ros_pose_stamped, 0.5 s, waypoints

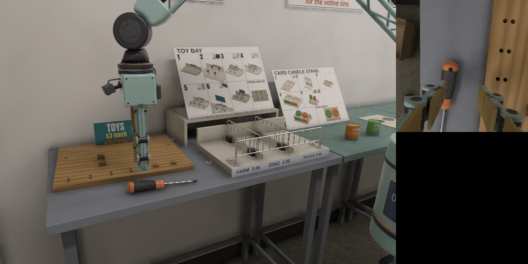R 819 -356 88, 0 0 -100, -11 -99 0, 55. Base. Camera 1001 392 411, -41 -86 -31, -90 43 0
pose: {position: {x: 0.8187, y: -0.3557, z: 0.0879}, orientation: {x: 0.998, y: -0.056, z: 0.000, w: 0.001}}
gripper: {position: 0.0553}
base: {forward: 0.0000, left: 0.0000, turn_left: 0.000}

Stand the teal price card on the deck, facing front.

pose: {position: {x: 0.8216, y: -0.5402, z: 0.1267}, orientation: {x: 0.999, y: -0.046, z: 0.002, w: 0.000}}
gripper: {position: 0.0223}
base: {forward: 0.0001, left: 0.0001, turn_left: 0.000}
